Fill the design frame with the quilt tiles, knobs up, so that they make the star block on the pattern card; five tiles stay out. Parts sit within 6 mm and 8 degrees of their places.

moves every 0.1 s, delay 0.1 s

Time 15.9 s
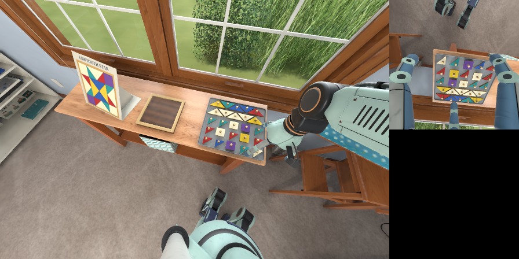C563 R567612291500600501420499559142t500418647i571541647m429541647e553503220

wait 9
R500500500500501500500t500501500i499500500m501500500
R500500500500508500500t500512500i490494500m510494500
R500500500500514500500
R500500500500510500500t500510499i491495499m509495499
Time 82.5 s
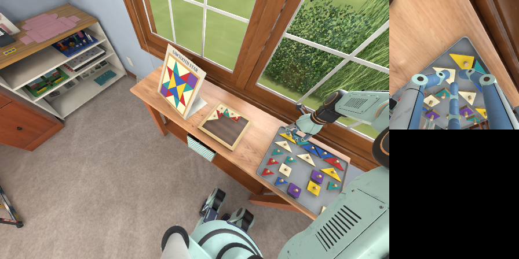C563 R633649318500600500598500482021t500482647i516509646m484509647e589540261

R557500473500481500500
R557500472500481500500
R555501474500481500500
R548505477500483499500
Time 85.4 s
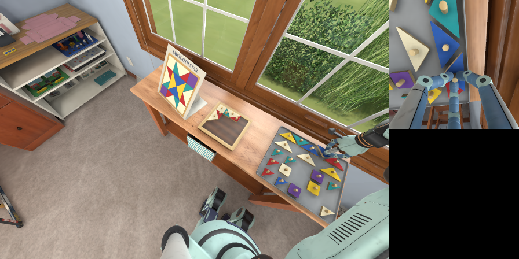C563 R671655300500600500596500527007t500490646i511506646m490506646e608554254

R481479508i491495495
R468487514
R455494519
R447498522
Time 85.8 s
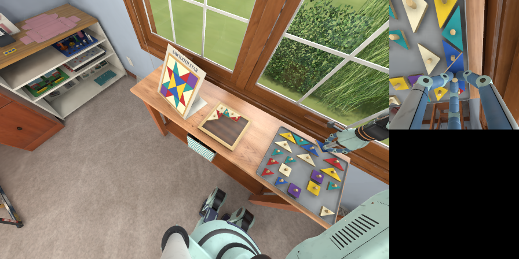C563 R657648306501600500596499527007t500490646i511506646m490506646e600545255

R444499523
R444500523
R443500523
R443500523
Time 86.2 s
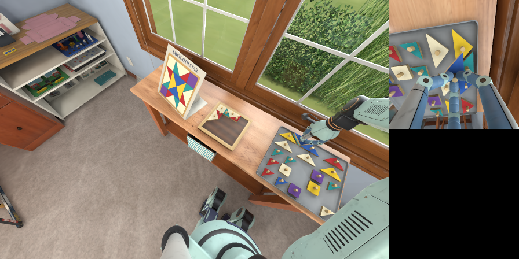C563 R632648316501600500596499526007t500490646i511506646m490506646e588537259

R443500523
R444500523
R444499524
R443500524
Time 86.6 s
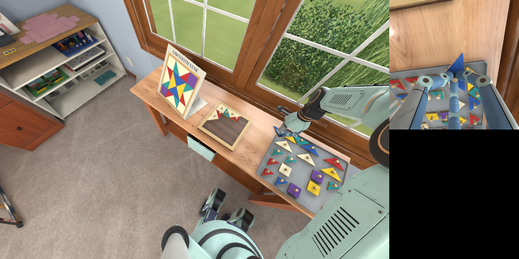C563 R607648326501600500596499526007t500490646i511506646m490506646e576534263

R442500523
R443500523
R444500523
R443500524
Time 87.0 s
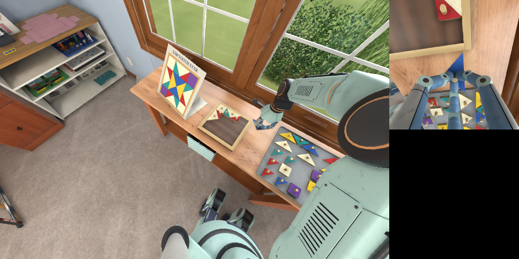C563 R581648335500600500596500526007t500490646i511506646m490506646e566534268

R444500524
R445501522
R452505519
R460509517
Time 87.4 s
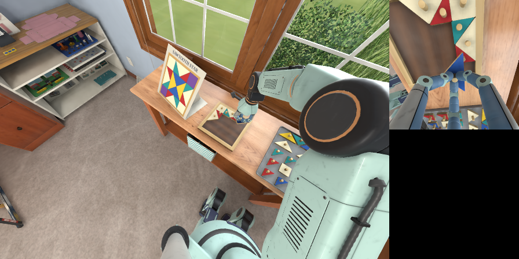C563 R558649345500600500596500526007t500490646i511506646m490506646e555537274

R473513511
R485514506
R494512503
R498508501
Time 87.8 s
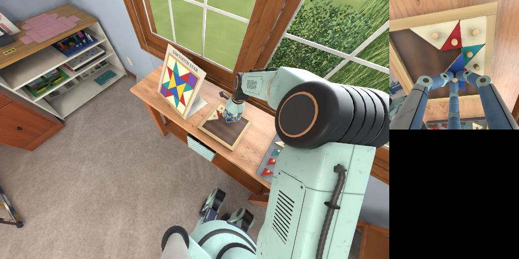C563 R550654348500600500596500526007t500490646i511506646m490506646e552542278

hold
R500501499
hold
Ri492494496m510495495
